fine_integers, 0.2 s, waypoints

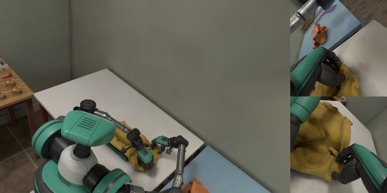R 577 -148 38, -1 13 -99, 1 99 13, 31, tips 15 24 125, 21 70 125, 4 70 125, -12 70 122, -27 73 109. L 415 -163 42, 10 -1 -99, 0 100 -1, 27, tips 15 -25 124, 21 -68 125, 4 -68 125, -12 -68 122, -28 -70 109. Base. Camera -341 -497 1197, 69 39 -61, 60 -78 18
57658,-14780,3772,-202,-31284,-1972,3101,1516,2390,12462,2097,6986,12540,407,6997,12519,-1247,7036,12163,-2728,7250,10919,41512,-16280,4157,53,30378,-182,2745,1473,-2541,12423,2076,-6811,12512,401,-6761,12542,-1233,-6846,12206,-2777,-7013,10949,0,0,0

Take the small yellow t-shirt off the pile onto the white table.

57728,-14577,3318,-204,-31317,-1290,2075,1516,2990,12462,2097,6486,12540,407,6497,12519,-1247,6536,12163,-2728,6750,10919,41582,-16007,3916,54,30384,-185,1848,1473,-3041,12423,2077,-6496,12506,400,-6304,12461,-1233,-6246,12206,-2776,-6513,10949,-2,2,1
